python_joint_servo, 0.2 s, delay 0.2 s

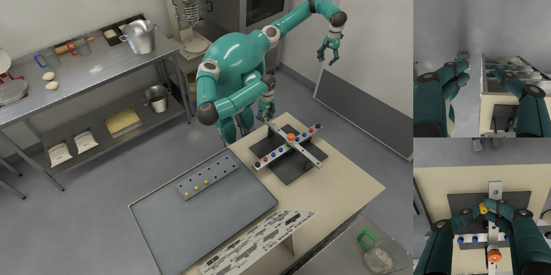R joints 91 65 -61 127 101 -92 0, 348 -144 149, 0 4 -100, 12 99 4, 5, tips 0 -11 145, 12 11 146, -12 10 146. L joints 75 103 -45 120 -68 97 33, 340 369 221, 1 0 -100, 99 -14 1, 40, tips 0 29 146, 12 -29 146, -12 -28 146. Torso joints 475. Base. Camera 892 -880 1099, -53 36 -76, 65 75 -10
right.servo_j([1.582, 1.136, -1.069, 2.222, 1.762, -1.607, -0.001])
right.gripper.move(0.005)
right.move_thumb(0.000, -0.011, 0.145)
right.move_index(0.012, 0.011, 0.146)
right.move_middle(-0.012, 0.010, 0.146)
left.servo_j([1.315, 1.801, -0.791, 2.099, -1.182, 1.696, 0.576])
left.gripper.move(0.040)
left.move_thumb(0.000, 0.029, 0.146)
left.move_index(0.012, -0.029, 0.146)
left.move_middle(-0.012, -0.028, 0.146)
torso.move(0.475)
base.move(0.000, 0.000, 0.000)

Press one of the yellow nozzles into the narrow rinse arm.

right.servo_j([1.602, 1.046, -1.090, 2.204, 1.730, -1.599, 0.094])
right.gripper.move(0.000)
right.move_thumb(0.000, -0.001, 0.141)
right.move_index(0.012, 0.002, 0.143)
right.move_middle(-0.012, 0.004, 0.143)
left.servo_j([1.314, 1.802, -0.791, 2.098, -1.182, 1.694, 0.574])
left.move_index(0.012, -0.029, 0.147)
left.move_middle(-0.012, -0.029, 0.147)
